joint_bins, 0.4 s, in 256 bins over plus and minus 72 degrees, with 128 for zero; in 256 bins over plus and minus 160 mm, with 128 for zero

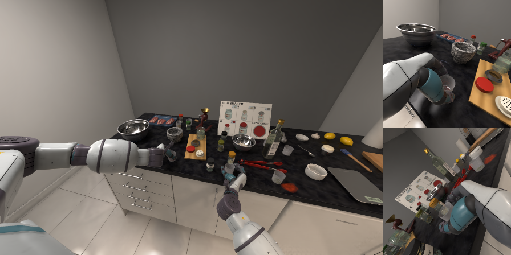R joints 28 18 -48 103 -48 -58 155, 720 15 950, 83 53 -20, 54 -84 0, 62, tips 21 17 153, 30 99 155, 6 99 155. L joints 77 70 -94 114 14 -61 147, 688 394 953, 54 -30 -79, -49 -87 -1, 48, tips 22 -24 153, 30 -92 155, 5 -92 155. Torso joints 552. Base. Camera 135 33 1555, 80 31 -51, 37 -93 0

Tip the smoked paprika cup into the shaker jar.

128 128 128 128 128 128 128 134 128 128 128 128 128 128 128 128 128 128 128 128 128 128 128 128 64 128 121 127 128 134 127 128 131 127 128 128 128 128
